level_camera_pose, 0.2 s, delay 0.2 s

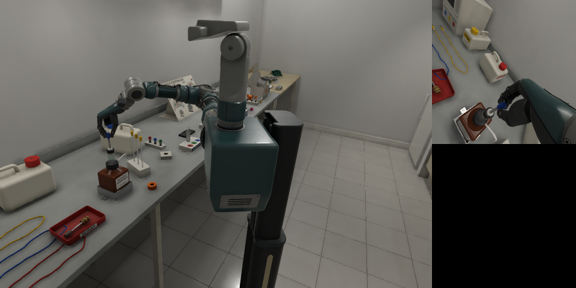R -412 463 1006, -5 100 -1, -100 -5 1, 6, tips 15 37 124, 24 60 125, 6 56 125, -10 43 56, -22 42 51. Base. Camera 745, 2 43 90, 100 -5 0
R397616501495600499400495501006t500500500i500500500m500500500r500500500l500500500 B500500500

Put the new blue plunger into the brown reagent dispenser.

R397624502495600499400495501000t502510497i498492498m500498499
